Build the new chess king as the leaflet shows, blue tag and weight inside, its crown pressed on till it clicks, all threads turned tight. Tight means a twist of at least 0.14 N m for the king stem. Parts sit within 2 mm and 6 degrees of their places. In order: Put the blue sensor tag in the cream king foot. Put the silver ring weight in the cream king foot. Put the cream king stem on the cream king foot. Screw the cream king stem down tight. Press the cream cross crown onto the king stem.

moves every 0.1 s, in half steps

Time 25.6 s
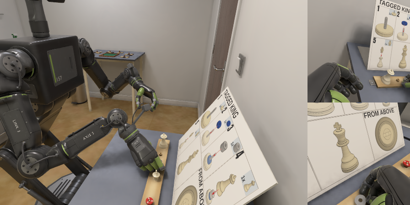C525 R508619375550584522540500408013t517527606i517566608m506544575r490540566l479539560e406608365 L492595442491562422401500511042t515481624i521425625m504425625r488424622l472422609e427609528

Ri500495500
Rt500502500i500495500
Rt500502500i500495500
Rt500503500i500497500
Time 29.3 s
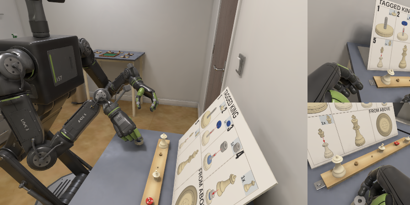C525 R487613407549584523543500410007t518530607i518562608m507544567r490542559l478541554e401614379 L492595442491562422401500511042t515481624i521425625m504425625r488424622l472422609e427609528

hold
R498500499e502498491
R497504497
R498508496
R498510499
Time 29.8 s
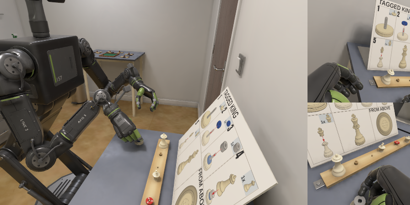C525 R487614407549584523543500410007t518530607i518562608m507544567r490542559l478541554e401614378 L492595442491562422401500511042t515481624i521425625m504425625r488424622l472422609e427609528

R498510499
R497510500
R498508499
R500508500
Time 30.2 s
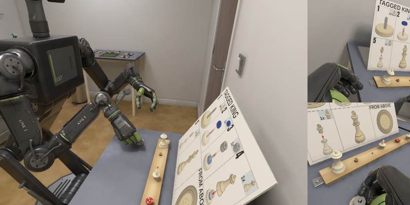C525 R487617406549584523543500410007t518530607i518562608m507544567r490542559l478541554e400614377 L492595442491562422401500511042t515481624i521425625m504425625r488424622l472422609e427609528

R498506499
R497504500
hold
R497498500
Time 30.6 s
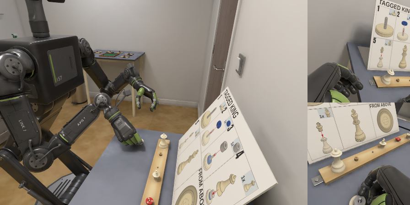C525 R487618406550584523543500410007t518530606i518562608m507544567r490542559l478541554e399615377 L492595442491562422401500511042t515481624i521425625m504425625r488424622l472422609e427609528

hold
Ri500498499
Rt500499500i500499500
Rt500498500i500502500
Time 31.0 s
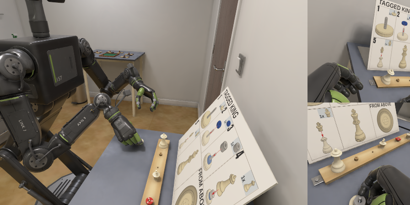C525 R487618406549584523543500410008t518530606i518562608m507544567r490542559l478541554e399615377 L492595442491562422401500511042t515481624i521425625m504425625r488424622l472422609e427609528

Rt500495501i500504500
Rt499493501i499508500m500500502r500499502l500500501
Rt499496500i499506500m500500504r500500502l500500502
Rm500500505r500501503l500500503
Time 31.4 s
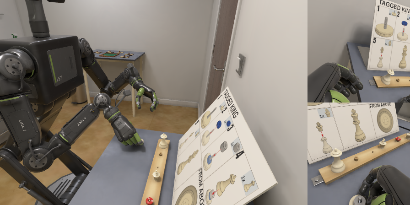C525 R487618406549584523543500410018t517523607i517569608m506544569r490541561l478541555e399615377 L492595442491562422401500511042t515481624i521425625m504425625r488424622l472422609e427609528

Rt500501499m500500504r500500503l500500502
R497488500i500500499m500500503l500500502
R497468500r500500502
R498456499r500500502
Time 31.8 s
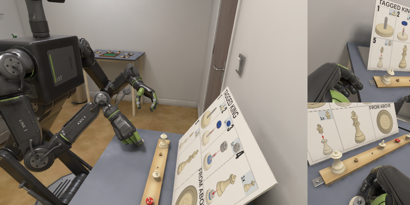C525 R487615406549584523543500410017t517524606i517570607m506544573r490542564l478541557e400614378 L492595442491562422401500511042t515481624i521425625m504425625r488424622l472422609e427609528

R500458500m500500501
R498470499r500499501l501499501
R498484499
Rr500499501
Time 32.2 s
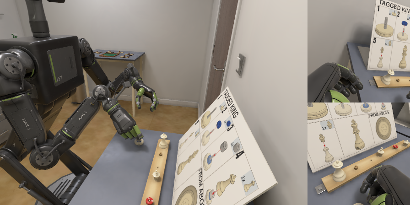C525 R487609406549584523543500410017t517524606i517570607m506544574r490541565l478540558e404613379 L492595442491562422401500511042t515481624i521425625m504425625r488424622l472422609e427609528

Rl500499501
hold
Rt500499501i500501502
Rt501494509i500508511m499501512
Rt502482517i501522517m498510532
Rt499471515i504530513m499539546l501500500
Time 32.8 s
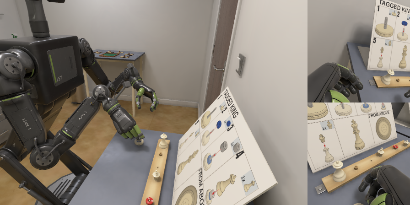C525 R487609406549584523543500410031t518517617i517581620m506545590r490540566l478539559e404613379 L492595442491562422401500511042t515481624i521425625m504425625r488424622l472422609e427609528

Rt499472507i506521505m501559535
Rt498483500i505509500m502543516
Rt498493498i503505499m501524501
Rt498497499m500510499
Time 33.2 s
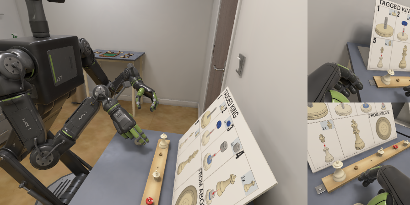C525 R487609406549584523543500410095t517490624i523603625m506598626r490540566l479539559e404613379 L492595442491562422401500511042t515481624i521425625m504425625r488424622l472422609e427609528

hold
Rm500503500
hold
hold
R501492498497492500500t500517501i500488501m500487500e509494487
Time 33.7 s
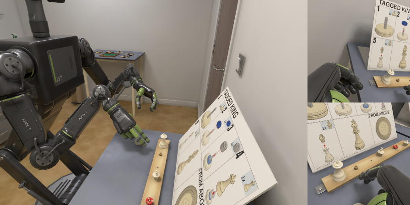C525 R487609406549584523543500410096t515488623i523605624m506606625r490540566l479539559e404613379 L492595442491562422401500511042t515481624i521425625m504425625r488424622l472422609e427609528

R508484497495484503500e517488477
R512478495490476505500t500514500i500488500m500488500
R516474493489470504500t500513500i500489500m500488500
R518470494486466504500t500515500i500488500m500488500
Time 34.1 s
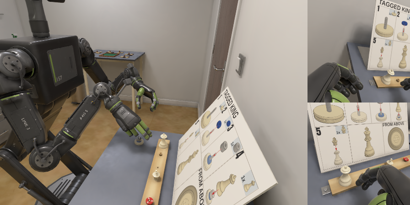C525 R491604405542587526560495420062t515510624i523587625m506587625r490540566l479539559e408610374 L492595442491562422401500511042t515481624i521425625m504425625r488424622l472422609e427609528

R519470493486466504500t500508500i500488500m500488500
R519472493488466505500t500504500i500489500m500489500
R519474493488466505500t500502500i500495500m500495500
R518476494486466504500i500496500m500496500
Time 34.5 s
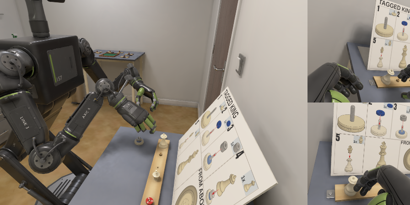C525 R495599404532591526578490438044t515517624i523576625m506576625r490540566l479539559e414605367 L492595442491562422401500511042t515481624i521425625m504425625r488424622l472422609e427609528

R518480494486466504500t500503500
R520482496488466505500i500498500r500500499
R520484496488466505500r500499500e522470468
R518488494486466504500t500503500i500498500m500498500r500500499e520470467
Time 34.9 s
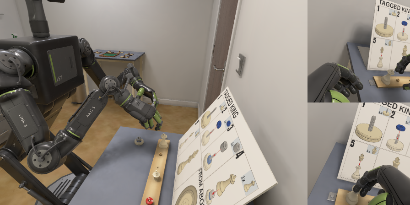C525 R499596403522595523592489461039t515519624i523573625m506574625r490540566l479539559e419600361 L492595442491562422401500511042t515481624i521425625m504425625r488424622l472422609e427609528

R518490494486466504500t500501500i501500500m501500500r500500501
R520492496488466505500i500501500r500501500
R520492496488468505500t500499500i500501500m500501500
R518496494486468504500
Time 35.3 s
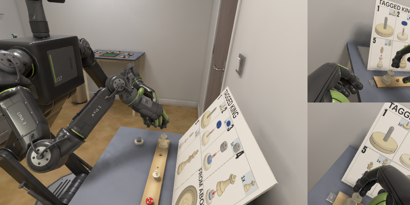C525 R503595402512598518599490486039t515520624i524574625m506574625r490541566l479539559e423594356 L492595442491562422401500511042t515481624i521425625m504425625r488424622l472422609e427609528

R518498494486466504500
R518500497488466505500
R518502497489466504500r500499500
R518506497487466502500
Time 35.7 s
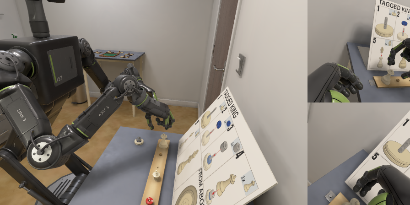C525 R507596401505599511599493513039t515520624i524574625m506574625r490540566l479539559e427588353 L492595442492562422401500511042t515481624i521425625m504425625r488424622l472422609e427609528

R520508496486466504500
R518508497488468505500
R515508497489470504500
R510506498490478502500
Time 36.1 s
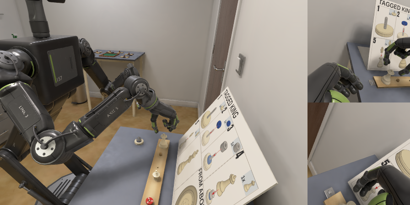C525 R511598399501600502593499536039t515520624i524574625m506574625r490540566l479539559e430584353 L492595442491562422401500511042t515481624i521425625m504425625r488424622l472422609e427609528

R507502498493484502500
hold
R500498500
hold
hold
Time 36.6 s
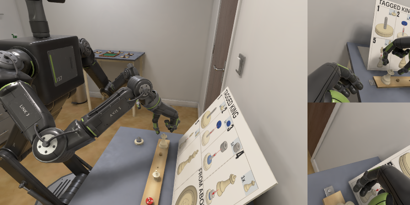C525 R512599399500600500592500540039t515520624i524574625m506574625r490540566l479539559e432582353 L492595442491562422401500511042t515481624i521425625m504425625r488424622l472422609e427609528

R495510496
R495524493
R495532493498500499500
R497532497
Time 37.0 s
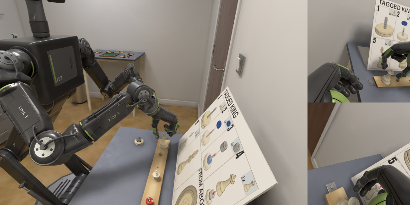C525 R511604398500600500592500540039t515520624i524574625m506574625r490540566l479539559e430584353 L492595442491562422401500511042t515481624i521425625m504425625r488424622l472422609e427609528

R498528499
R497524500
R497514500
hold
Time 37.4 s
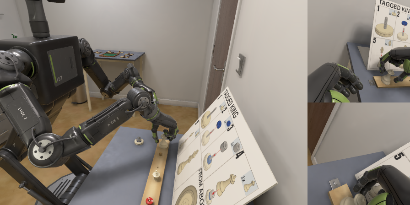C525 R511609398500600500592500540039t515520624i524574625m506574625r490540566l479539559e428587353 L492595442491562422401500511042t515481624i521425625m504425625r488424622l472422609e427609528

hold
Rt500505500i500495500m500495500
hold
Ri500495500m500495500
Rt500504500i500495500m500495500
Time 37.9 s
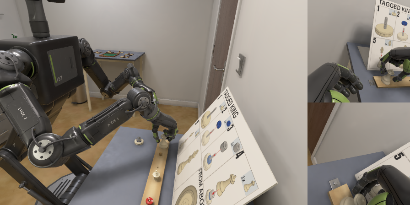C525 R511609398500600500592500540030t515524624i524569625m506569625r490540566l479539559e428587353 L492595442491562422401500511042t515481624i521425625m504425625r488424622l472422609e427609528

Rt500504500i500495500m500495500
Rt500504500i500495500m500495500
Rt500504500i500495500m500495500
Rt500504500i500495500m500495500
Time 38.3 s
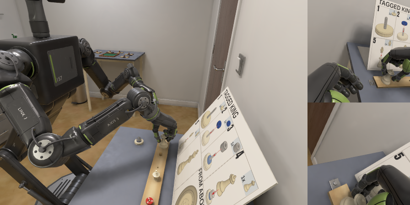C525 R511609398500600500592500540019t515529624i524562626m506563625r490540566l479539559e428587353 L492595442491562422401500511042t515481624i521425625m504425625r488424622l472422609e427609528

Rt500504500i500494500m500495500
Rt500504500i500494500m500495500
Rt499504500i500494500m500495500
Rt499505500i500499500m500495500
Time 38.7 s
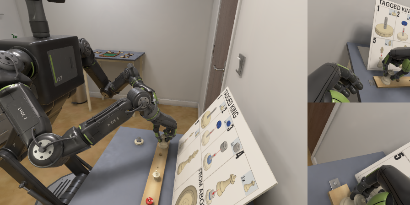C525 R511609398500600500592500540009t515533625i524557626m506556625r490540566l479539559e428587353 L492595442491562422401500511042t515481624i521425625m504425625r488424622l472422609e427609528

Rt500499500m500495500
Rt500504499i499495499m500499499
Rt501507498i499494498m500498498r500500498l500501498
Rt500507498m500499498r500500497l500500497
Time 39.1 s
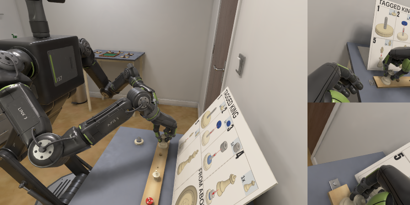C525 R511609398500600500592500540008t515533625i524555626m506555625r490540566l479539559e428587353 L492595442491562422401500511042t515481624i521425625m504425625r488424622l472422609e427609528

Rm500499499r500500497
Ri499496499r500500497l500501498
Rr500501498
hold
hold
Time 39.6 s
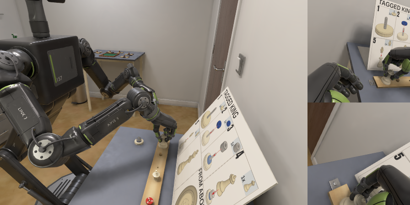C525 R511609398500600500592500540007t515533624i524556626m506556625r490541561l478540555e428587353 L492595442491562422401500511042t515481624i521425625m504425625r488424622l472422609e427609528

R497482500
R494468500
R480462504500498500500
R461466512500496500500
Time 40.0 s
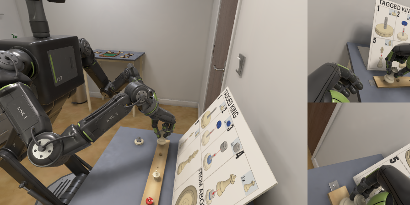C525 R509603399500600500591500541007t515533624i524556626m506556625r490541561l478540555e428585352 L492595442491562422401500511042t515481624i521425625m504425625r488424622l472422609e427609528

R439468516500494500500
R422472520500494500500t502506498m500498499r500501499l500500499
R418486522500492500500i499495498
R422502523502492501500t502507498m500497499r500501498
